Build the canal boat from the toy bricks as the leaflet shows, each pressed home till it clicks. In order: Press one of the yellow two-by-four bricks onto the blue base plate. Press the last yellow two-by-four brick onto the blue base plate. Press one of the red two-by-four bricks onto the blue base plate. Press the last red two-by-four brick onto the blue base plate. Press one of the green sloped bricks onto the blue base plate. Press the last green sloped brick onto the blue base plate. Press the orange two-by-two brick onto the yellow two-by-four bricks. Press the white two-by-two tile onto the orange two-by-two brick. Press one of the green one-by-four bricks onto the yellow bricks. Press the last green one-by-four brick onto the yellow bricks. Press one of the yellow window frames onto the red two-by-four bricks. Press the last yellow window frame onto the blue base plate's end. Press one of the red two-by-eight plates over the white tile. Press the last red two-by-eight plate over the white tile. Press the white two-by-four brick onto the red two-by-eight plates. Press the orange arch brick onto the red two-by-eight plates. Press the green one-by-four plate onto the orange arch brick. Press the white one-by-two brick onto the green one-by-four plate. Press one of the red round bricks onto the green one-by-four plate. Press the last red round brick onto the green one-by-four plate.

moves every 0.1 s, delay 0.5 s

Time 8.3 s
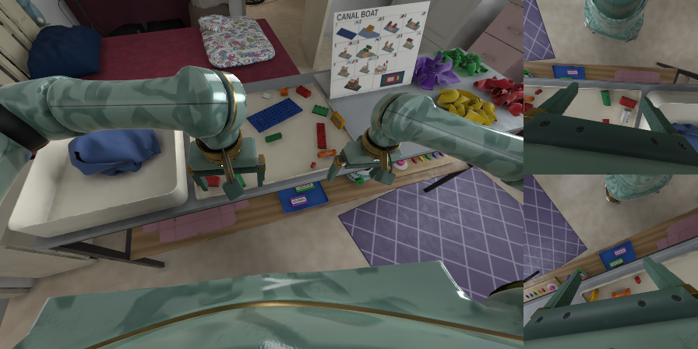C559 R562614316500600501400500492110e623562275 L484594299500600501400500493110e412546300

R500501500e501505504 Le500502503
Re501504503 Le500502503
hold
Re501502502 Le499501502
hold
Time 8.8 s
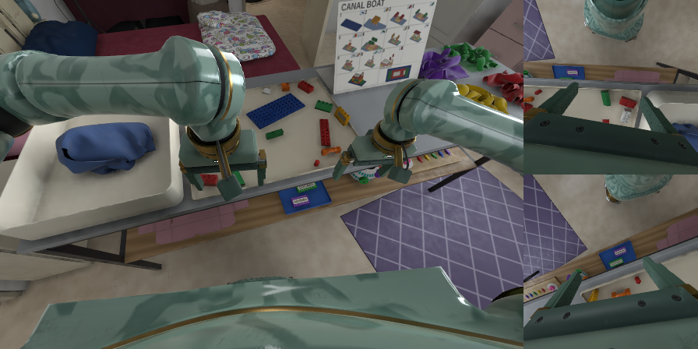C559 R563606312500600501400500492110e625558275 L485586296500600501400500493110e413539300

hold
hold
hold
hold
hold
